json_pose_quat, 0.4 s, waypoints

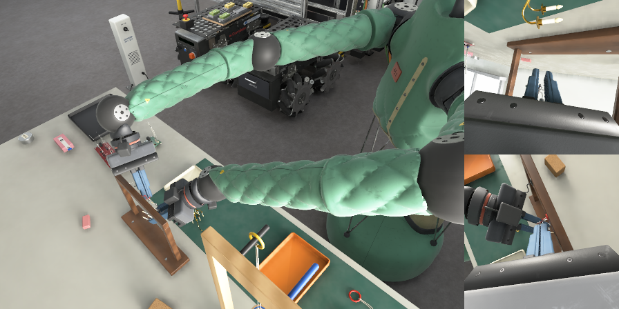R 947 345 156, -19 52 -84, 88 46 9, 1. L 945 358 72, 85 1 -53, -1 100 0, 12. Camera 717 864 788, 1 -70 -71, -99 7 -8
{"right": {"position": [0.947, 0.345, 0.156], "rotation": [0.221, -0.487, -0.825, -0.183], "gripper": 0.001}, "left": {"position": [0.945, 0.358, 0.072], "rotation": [0.484, -0.002, 0.875, 0.002], "gripper": 0.012}}

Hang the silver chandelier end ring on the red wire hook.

{"right": {"position": [0.947, 0.345, 0.154], "rotation": [0.221, -0.487, -0.825, -0.182], "gripper": 0.008}}
